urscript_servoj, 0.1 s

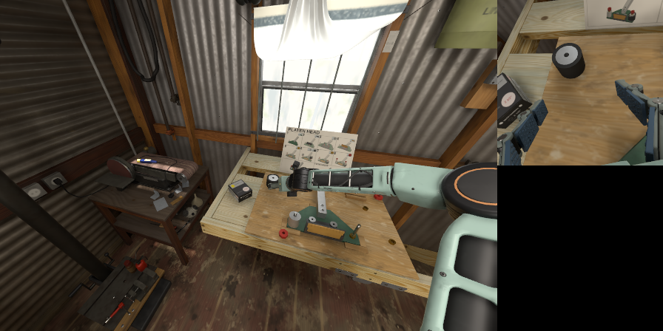R joints 13 56 62 106 -111 34 -102, 600 359 123, 56 39 -73, 57 -82 -1, 110. Torso joints 413. Base. Camera -5 181 688, 69 43 -58, 53 -85 0
servoj([0.2257, 0.9794, 1.0783, 1.8421, -1.9361, 0.5883, -1.7729])
rq_move(51)
set_torso([0.413])
set_base([0.000, 0.000, 0.0000])

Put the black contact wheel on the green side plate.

servoj([0.1232, 1.0827, 1.0628, 1.7147, -2.1151, 0.6641, -1.6417])
